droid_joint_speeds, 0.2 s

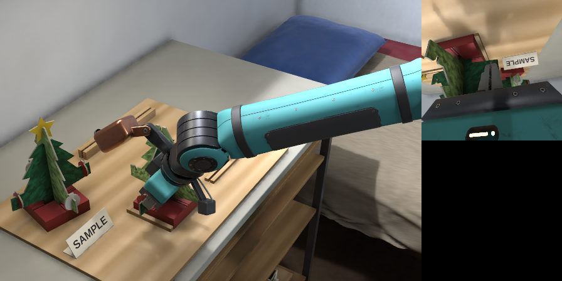R joints -20 -10 121 -23 42 38, 623 145 88, 53 -8 -84, 9 100 -4, 2. Camera 134 877 842, 36 -73 -57, -89 -45 1

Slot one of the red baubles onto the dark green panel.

[0.00, 0.01, 0.02, -0.01, -0.03, 0.02, 1.00]
